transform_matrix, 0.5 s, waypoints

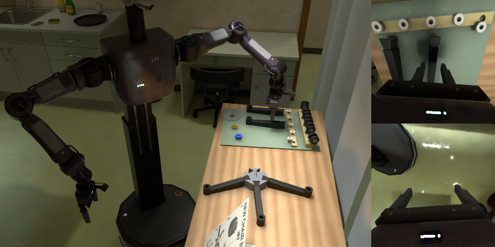R 288 -381 2, 0 0 -100, 87 -50 0, 110. L 201 666 85, 1 0 -100, 71 -71 0, 39. Base. Camera 1361 -419 1127, -74 35 -58, 45 89 -4
right matrix: 0.499 0.867 -0.002 0.288 0.867 -0.499 0.000 -0.381 -0.001 -0.002 -1.000 0.002; gripper: 0.110
left matrix: 0.706 0.708 0.006 0.201 0.708 -0.706 0.001 0.666 0.005 0.004 -1.000 0.085; gripper: 0.039
base: 0.000 0.000 0.000

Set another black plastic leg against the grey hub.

left matrix: 0.706 0.708 -0.002 0.200 0.708 -0.706 0.002 0.667 0.000 -0.003 -1.000 0.031
